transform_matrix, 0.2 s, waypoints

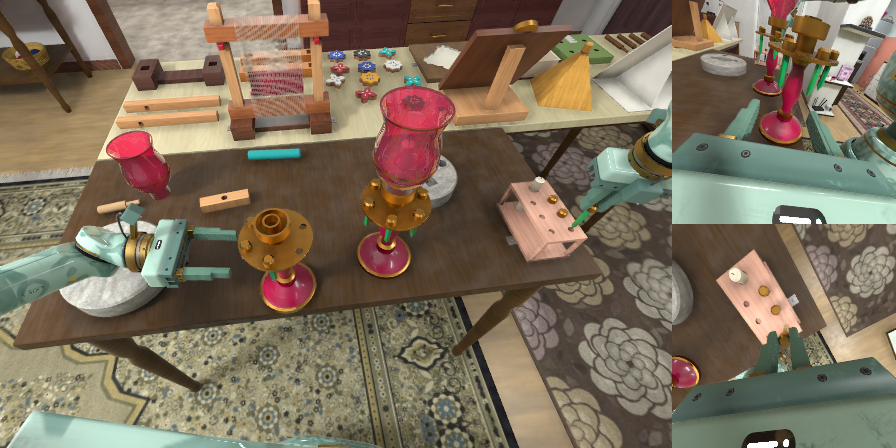R 568 -409 152, 19 -2 -98, -9 -100 0, 16. L 410 235 111, 16 -98 -11, -99 -17 0, 66. Base. Camera 136 9 599, 59 7 -80, 12 -99 0
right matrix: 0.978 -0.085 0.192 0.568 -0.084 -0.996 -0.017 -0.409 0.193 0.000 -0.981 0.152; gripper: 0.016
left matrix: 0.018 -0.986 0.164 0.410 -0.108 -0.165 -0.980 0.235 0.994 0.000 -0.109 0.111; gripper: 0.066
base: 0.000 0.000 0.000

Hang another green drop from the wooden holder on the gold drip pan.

right matrix: 0.979 -0.094 0.181 0.555 -0.095 -0.995 -0.003 -0.384 0.181 -0.015 -0.983 0.193; gripper: 0.000
left matrix: 0.018 -0.986 0.165 0.410 -0.108 -0.166 -0.980 0.235 0.994 0.000 -0.110 0.110
